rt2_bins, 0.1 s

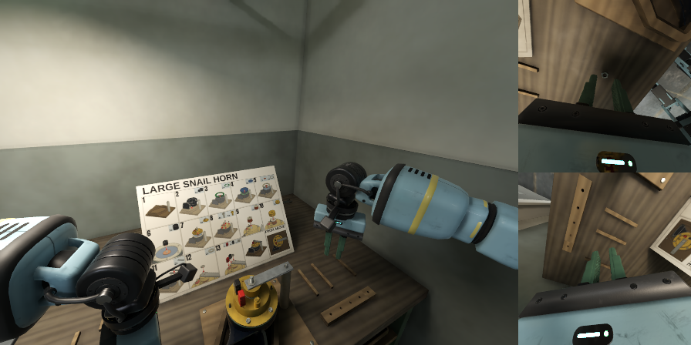R 608 -197 101, 0 0 -100, 46 89 1, 18. L 411 188 50, 0 0 -100, -84 -55 0, 28. Base. Camera 219 0 467, 94 0 -34, 0 -100 0

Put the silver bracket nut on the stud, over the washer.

0 128 128 128 128 128 128 214 128 128 125 128 128 128 189 128 128 128
